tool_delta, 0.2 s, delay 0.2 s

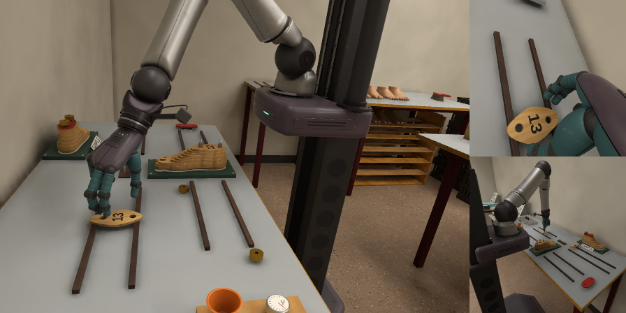R -194 325 561, 1 100 2, -44 2 -90, 66, tips 15 8 124, 24 88 125, 6 89 125, -10 40 66, -21 39 59. Base. Camera 378, 3 35 93, 100 -10 0

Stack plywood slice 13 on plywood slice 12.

R498503495498499448502t500498500i500500501m500499500r500500501l500500500 B500500500
